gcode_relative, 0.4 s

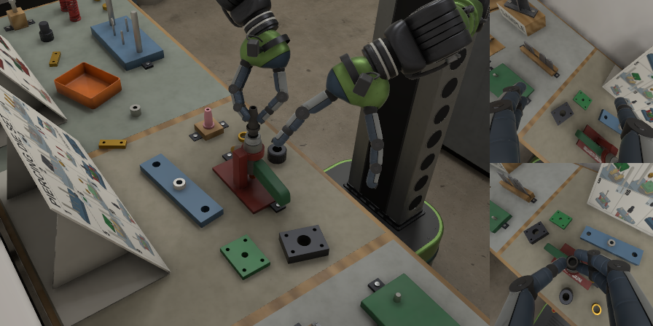R 577 166 172, 47 36 -81, 61 -79 0, 10, tips 0 -14 145, 12 13 146, -12 14 146. L 612 391 252, 61 20 -77, 51 -84 19, 126, tips 0 75 145, 12 -74 147, -12 -74 147. Base. Camera 1070 819 823, -43 -59 -69, -81 59 0

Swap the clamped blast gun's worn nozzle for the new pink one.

T1 G91 G1 X0.3 Y-0.4 Z1.7 A0.0 B0.0 C0.0 S0.0
